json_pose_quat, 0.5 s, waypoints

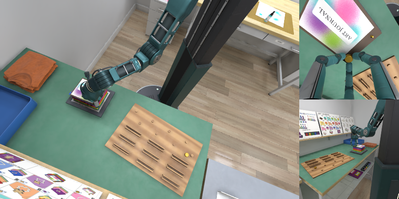R 524 181 99, 0 0 -100, -93 38 0, 22, tips 0 -20 152, 17 10 152, -16 9 152. Base. Camera 450 560 863, -25 -39 -89, -96 25 15
{"arm": {"position": [0.524, 0.181, 0.099], "rotation": [0.003, 0.558, -0.830, 0.001], "gripper": 0.022, "thumb": [0.000, -0.020, 0.152], "index": [0.017, 0.010, 0.152], "middle": [-0.016, 0.009, 0.152]}, "base": [0.000, 0.000, 0.000]}

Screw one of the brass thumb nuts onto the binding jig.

{"arm": {"position": [0.525, 0.180, 0.099], "rotation": [0.002, 0.632, -0.775, 0.004], "gripper": 0.002, "thumb": [0.000, -0.009, 0.148], "index": [0.003, 0.002, 0.145], "middle": [-0.002, 0.001, 0.145]}}
